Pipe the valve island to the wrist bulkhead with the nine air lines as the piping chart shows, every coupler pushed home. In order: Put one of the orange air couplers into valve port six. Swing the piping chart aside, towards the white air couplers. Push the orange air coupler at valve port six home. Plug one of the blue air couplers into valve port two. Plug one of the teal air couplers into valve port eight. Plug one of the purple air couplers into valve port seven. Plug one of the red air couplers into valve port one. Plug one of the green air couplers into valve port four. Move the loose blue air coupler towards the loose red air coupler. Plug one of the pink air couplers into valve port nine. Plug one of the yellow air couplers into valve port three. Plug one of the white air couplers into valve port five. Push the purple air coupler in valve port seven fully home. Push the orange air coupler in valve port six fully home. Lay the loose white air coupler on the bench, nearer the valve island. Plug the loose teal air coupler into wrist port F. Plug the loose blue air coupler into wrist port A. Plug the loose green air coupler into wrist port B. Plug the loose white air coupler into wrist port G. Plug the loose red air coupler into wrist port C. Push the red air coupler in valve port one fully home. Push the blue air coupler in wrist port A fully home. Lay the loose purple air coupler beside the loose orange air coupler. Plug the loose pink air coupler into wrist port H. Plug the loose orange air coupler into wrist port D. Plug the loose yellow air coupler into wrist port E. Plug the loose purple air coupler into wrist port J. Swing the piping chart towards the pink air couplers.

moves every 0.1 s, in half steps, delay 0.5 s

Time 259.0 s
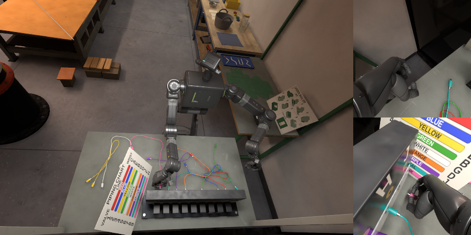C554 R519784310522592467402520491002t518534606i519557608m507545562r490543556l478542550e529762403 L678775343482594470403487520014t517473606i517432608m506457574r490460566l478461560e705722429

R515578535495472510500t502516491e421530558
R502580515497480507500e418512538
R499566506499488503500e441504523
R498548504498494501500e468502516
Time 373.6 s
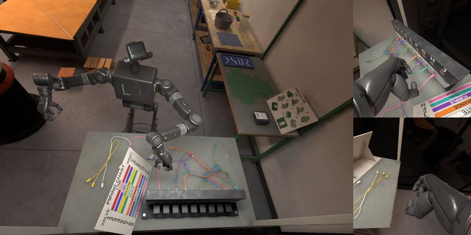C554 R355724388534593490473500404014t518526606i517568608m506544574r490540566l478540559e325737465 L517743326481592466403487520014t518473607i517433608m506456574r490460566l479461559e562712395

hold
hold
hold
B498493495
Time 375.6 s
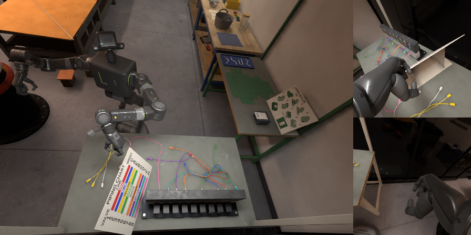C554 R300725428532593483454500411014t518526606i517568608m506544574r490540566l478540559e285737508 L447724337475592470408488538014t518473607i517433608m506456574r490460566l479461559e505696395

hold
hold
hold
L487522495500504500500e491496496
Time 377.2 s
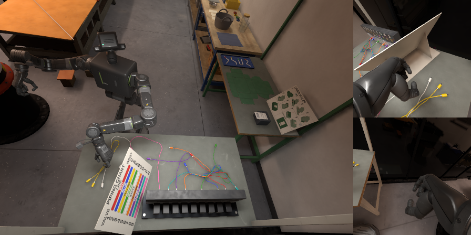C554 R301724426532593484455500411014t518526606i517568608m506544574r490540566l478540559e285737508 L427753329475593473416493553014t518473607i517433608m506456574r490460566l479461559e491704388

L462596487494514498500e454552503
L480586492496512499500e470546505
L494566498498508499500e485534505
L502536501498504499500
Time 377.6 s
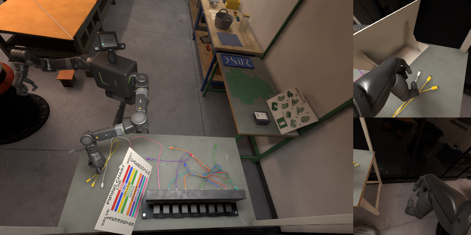C554 R301725426532593484455500411014t518526606i517568608m506544574r490540566l478540559e285737508 L413771324475593475422496562014t518473607i517433608m506456574r490460566l479461559e478713386

L502512501
hold
hold
hold
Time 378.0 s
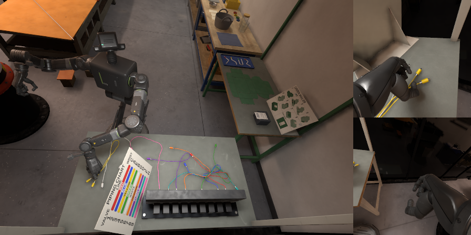C554 R301724426532593484455500411014t518526606i517568608m506544574r490540566l478540559e285737508 L406789322475594475428499569014t518473607i517433608m506456574r490460566l479461559e469723386

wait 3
L492508493t499503500i499497500
L481518484
L472530478
L472534478
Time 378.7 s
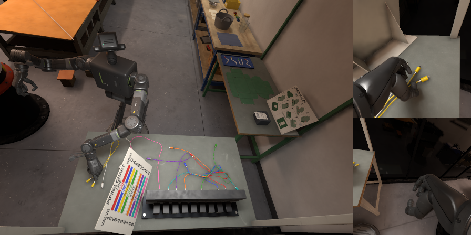C554 R301724426532593484455500411014t518526606i517568608m506544574r490540566l478540559e285737508 L406793322475593475429500570014t518473607i517433608m506456574r490460566l479461559e468725387

L480534485
L491530494
L500522500
L504516501
hold
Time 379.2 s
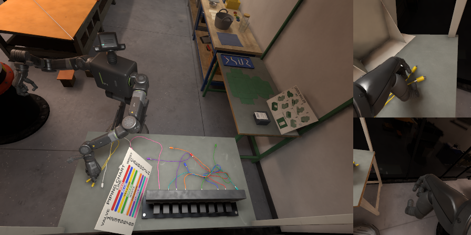C554 R301724426532593484455500411014t518526606i517568608m506544574r490540566l478540559e285737508 L403796319475593475429500570018t517476607i517430608m506456574r490460566l479461559e462728387

hold
L502498501
hold
hold
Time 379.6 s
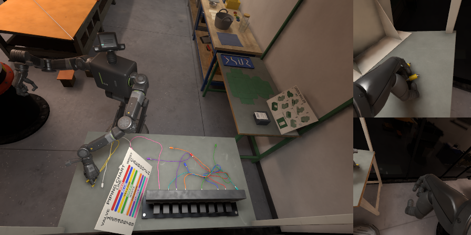C554 R301724426532593484455500411014t518526606i517568608m506544574r490540566l478540559e285737508 L400803317475593475429500570018t517476607i517430608m506456574r490460566l479461559e456732389

hold
L502500501
L502502501
L502502501
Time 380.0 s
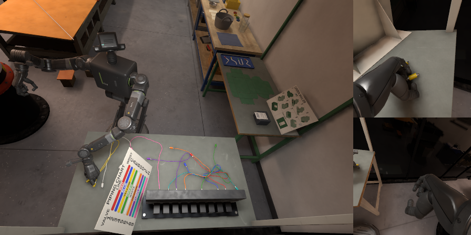C554 R301724426532593484455500411014t518526606i517568608m506544574r490540566l478540559e285737508 L400804317475593475429500570018t517476607i517430608m506456574r490460566l479461559e456733389

L502504501
L502498501
hold
hold
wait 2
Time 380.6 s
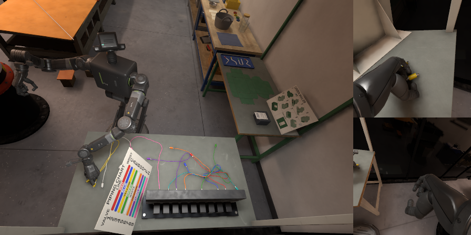C554 R301724427532593484455500411014t518526606i517568608m506544574r490540566l478540559e285737508 L400804317475593475429500570018t517476606i517430608m506456574r490460566l479461559e456733389

hold
Lt501496500i501504500
Lt501495500i501505500
L502500501i501505500
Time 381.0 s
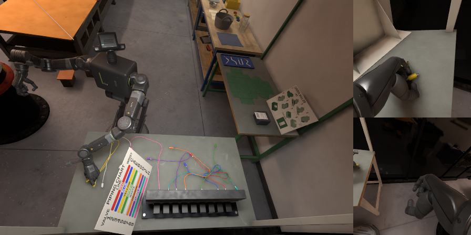C554 R301724426532593484455500411014t518526606i517568608m506544574r490540566l478540559e285737508 L400804317475593475429500570018t517476607i517430608m506456574r490460566l479461559e456733389

Li500505500
Lt500499500i500505500
Lt500498500i501505500
Lt500497500i501505500
Lt500496500i501505500
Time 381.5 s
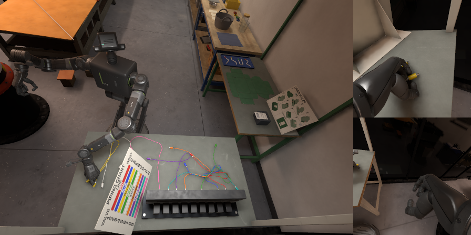C554 R301724426532593484455500411014t518526606i517568608m506544574r490540566l478540559e285737508 L400804317475593475429500570014t517473607i518433608m506456574r490460566l479461559e456733389

Lt499496500i500505500
Lt500500499i500502499
Lt500493496i501508495m500500499r500500498l500500499
Lt502486493i503513492m500500497r500500497l500500497
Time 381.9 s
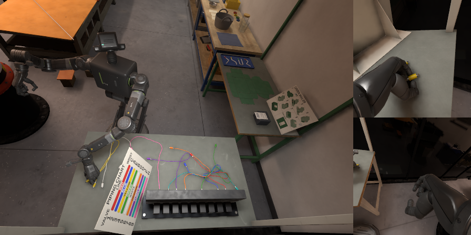C554 R301724426532593484455500411014t518526606i517568608m506544574r490540566l478540559e285737508 L400804317475593475429500570008t518471606i518439608m506456574r490460566l479461559e456733389

L501496503t501488495i502511494r500500497
L503492503t500493498i501507497m500500497r500500497l501500497
L504486501m500500497r500500497
L503476499t501493497i502508496m500500497r500500497l501499498
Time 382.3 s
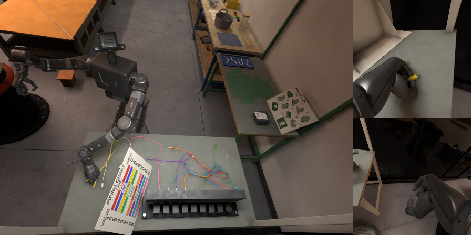C554 R301724426532593484455500411014t518526606i517568608m506544574r490540566l478540559e285737508 L400804317475593475429500570004t518468607i518443609m506456574r490460566l479461559e456733389

L502468501m500500497r500500497l500500498
L502458501
L502458501m500500497r500499497l500500498
L502472501
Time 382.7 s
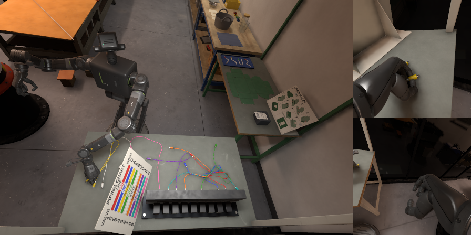C554 R301724426532593484455500411014t518526606i517568608m506544574r490540566l478540559e285737508 L400804317475593475429500570002t518467606i518444608m507456571r490460563l479460556e456733389

Lm500500497l500499498
hold
Lm500499498r500499499l500499499
hold
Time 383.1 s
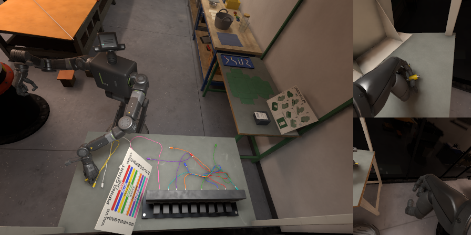C554 R301724426532593484455500411014t518526606i517568608m506544574r490540566l478540559e285737508 L400798317475593475429500570002t518467607i520443608m507456567r490460559l479460554e458731388

hold
L503476503r499498499l500499500
L503448503
L508416516494502504500e539454488
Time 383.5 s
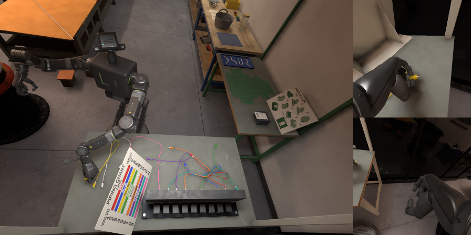C554 R301724426532593484455500411014t518526606i517568608m506544574r490540566l478540559e285737508 L400795317475593475429500570002t518467607i520443608m507456564r490459557l478459551e459729388

L513404538490506509500e565446488
L519396555486510514500e585446491
L523398565483510515500t501491495i501510494e591454498
L523402572483512517500t501489494i501512493e585460504
L522406574483512517500t502488493i502513492e582466510
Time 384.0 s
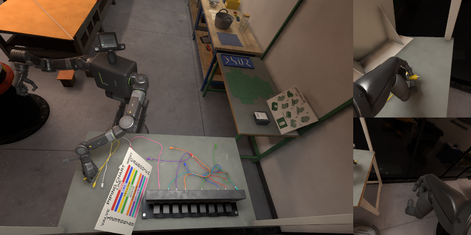C554 R301724426532593484455500411014t518526606i517568608m506544574r490540566l478540559e285737508 L400791317475593474429500570003t518467607i520443608m507455562r490457556l478458551e460727387

L522404574482512519500t502486492i501514491e576468514
L523408576481512516500t503485491i502515490e571472516
L523406576480514518500e568472519
L524404574480514518500e563472521
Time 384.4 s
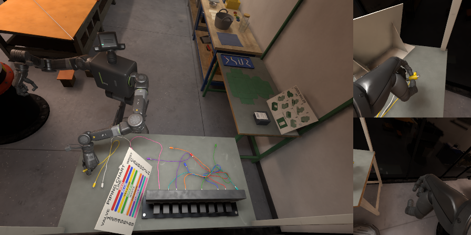C554 R301724426532593484455500411014t518526606i517568608m506544574r490540566l478540559e285737508 L402772326467589468432502574002t518466607i520443608m507455562r490457556l478458551e475717386

L525406572482514519500e558472523
L522402569482514519500e553472524
L520400564482514519500e550472525
L519396559481514516500e546472525
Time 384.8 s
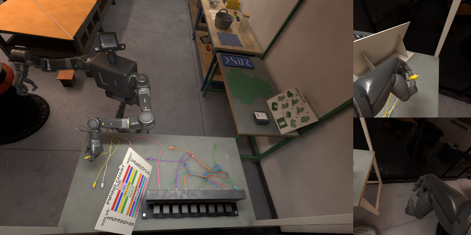C554 R301724426532593484455500411014t518526606i517568608m506544574r490540566l478540559e285737508 L406753340454580460438504579002t518466606i519444608m507455562r490457556l478458551e490711388

L517394554481514516500e542470525
L516394552483514517500e543472526
L514392546482516519500t501486492e540472529
L514390540482516519500t500490495i502511493e539474531
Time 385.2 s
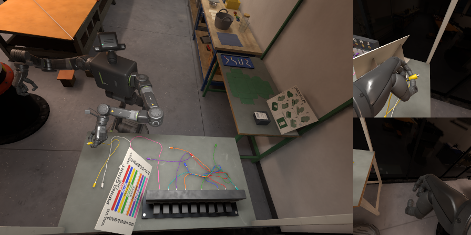C554 R301724427532593484455500411014t518526606i517568608m506544574r490540566l478540559e285737508 L410734354442568455445508583002t518466606i519444608m507455562r490457556l478458551e502705392

L514388536481514516500t500492496i502510494e532474528
L513386533482514517500t500494497i501508496e530476527
L511386532483514517500t501494497e528476526
L511388530483516517500e526480528
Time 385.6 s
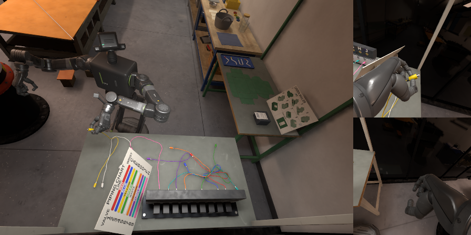C554 R301724427532593484455500411014t518526606i517568608m506544574r490540566l478540559e285737508 L412713365431554453452513587002t518466606i519444608m507455562r490457556l478458551e510699397

L511388532483516517500e521482523
L511386532483516517500e516484519
L511386530483516517500e512484518
L511388530483516517500i502509495e510480519
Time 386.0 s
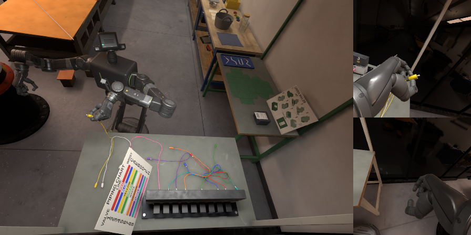C554 R301724427532593484455500411014t518526606i517568608m506544574r490540566l478540559e285737508 L414691372421540454459519589002t517466606i518443608m507455562r490457556l478458551e517694403

L511386530483514517500
L510388530483514515500
L510388530483516515500
L510386530483518515500e493478506
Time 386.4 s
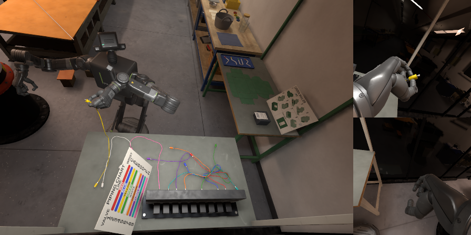C554 R301724427532593484455500411014t518526606i517568608m506544574r490540566l478540559e285737508 L416668379412526459465525590002t518466606i518443608m507455562r490457556l478458551e521690407

L511386530483516515500t501492496i502510494e493476506
L511386532483516517500t501491495i502511493e490474504
L510402528484514513500t501492496i501510494
L507424520489512511500t501491495i498511493
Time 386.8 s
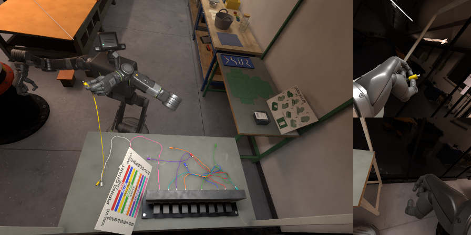C554 R301724427532593484455500411014t518526606i517568608m506544574r490540566l478540559e285737508 L417646385407512466471532590002t518466606i519443608m507455562r490457556l478458551e522686410

L504454510493508506500t501492496i497509495
L503480503t502494497i499508496
L503496499499500502500
hold
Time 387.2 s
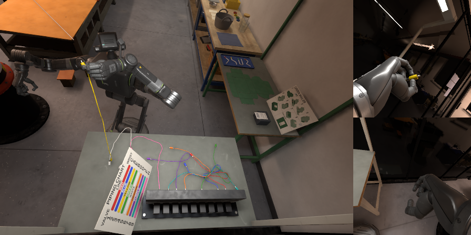C554 R301724427532593484455500411014t518526606i517568608m506544574r490540566l478540559e285737508 L419623392403499476478540589002t517466606i522444608m507455562r490457556l478458551e520682411

hold
hold
hold
hold
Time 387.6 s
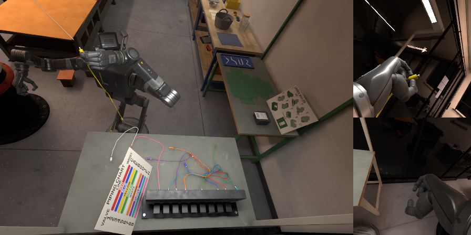C554 R301724427532593484455500411014t518526606i517568608m506544574r490540566l478540559e285737508 L419612395402494482481544588002t518466607i518444608m507455562r490457556l478458551e519679410

hold
hold
hold
hold
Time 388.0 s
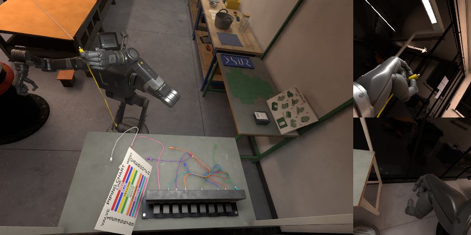C554 R301724427532593484455500411014t518526606i517568608m506544574r490540566l478540559e285737508 L420612395402493482481544588003t519467607i518444608m507455562r490457556l478458551e519679410

hold
hold
hold
hold
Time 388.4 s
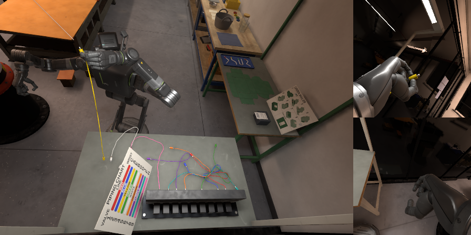C554 R301724427532593484455500411014t518526606i517568608m506544574r490540566l478540559e285737508 L420612395402493482481544588003t519467607i518444608m507455562r490457556l478458551e519679410

hold
hold
Lt499493497i502508495
hold
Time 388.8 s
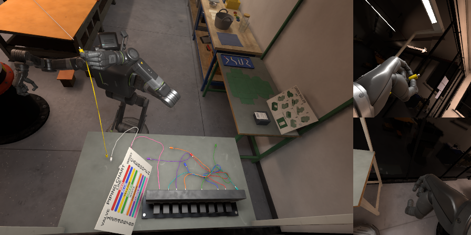C554 R301724427532593484455500411014t518526606i517568608m506544574r490540566l478540559e285737508 L420612395402493482481544588003t519467607i518444608m507455562r490457556l478458551e519679410

hold
hold
hold
hold
